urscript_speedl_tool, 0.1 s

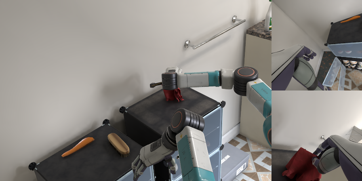R 87 938 1525, 14 87 47, 10 -49 87, 0, tips 17 45 118, 22 58 122, 4 55 122, -13 52 119, -28 54 107. L -26 809 797, 0 100 0, 100 0 -6, 93, tips 15 10 122, 21 -103 119, 4 -105 123, -13 -106 119, -28 -102 98. Camera 1057, -6 54 84, 99 10 0

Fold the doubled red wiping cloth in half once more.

speedl(in_tool([0.041, -0.131, -0.017, -0.28, -0.17, 0.11]), a=5) # right
rq_move(254) # right
set_thumb([0.000, 0.000, 0.000]) # right
set_index([0.000, 0.000, 0.000]) # right
set_middle([0.000, 0.000, 0.000]) # right
set_ring([0.000, 0.000, 0.000]) # right
set_little([0.000, 0.000, 0.000]) # right
speedl(in_tool([0.000, 0.000, 0.000, 0.00, 0.00, 0.00]), a=5) # left
rq_move(0) # left
set_thumb([0.000, 0.000, 0.000]) # left
set_index([0.000, 0.000, 0.000]) # left
set_middle([0.000, 0.000, 0.000]) # left
set_ring([0.000, 0.000, 0.000]) # left
set_little([0.000, 0.000, 0.000]) # left
